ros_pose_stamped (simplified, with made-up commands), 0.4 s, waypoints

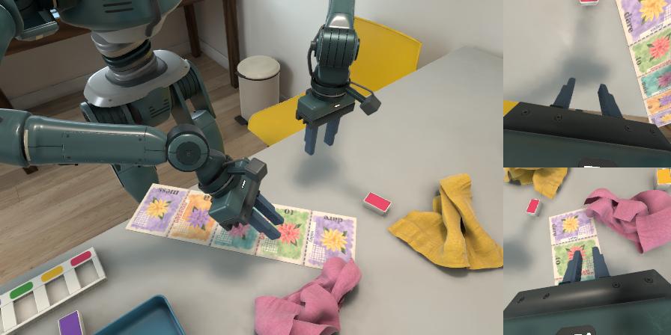R 586 -83 67, 54 35 -77, 55 -83 0, 20. L 514 124 84, 0 -5 -100, -14 -99 5, 44. Base. Camera 824 -323 554, -54 45 -71, 67 74 -4
right_pose: {position: {x: 0.5861, y: -0.0832, z: 0.0666}, orientation: {x: -0.900, y: -0.272, z: -0.327, w: 0.096}}
right_gripper: {position: 0.0204}
left_pose: {position: {x: 0.5135, y: 0.1240, z: 0.0843}, orientation: {x: 0.997, y: -0.071, z: -0.001, w: 0.023}}
left_gripper: {position: 0.0439}
base: {forward: 0.0000, left: 0.0000, turn_left: 0.000}

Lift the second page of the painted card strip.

right_pose: {position: {x: 0.5861, y: -0.0831, z: 0.0636}, orientation: {x: -0.900, y: -0.273, z: -0.327, w: 0.095}}
left_pose: {position: {x: 0.5137, y: 0.1239, z: 0.0681}, orientation: {x: 0.998, y: -0.061, z: 0.003, w: 0.021}}
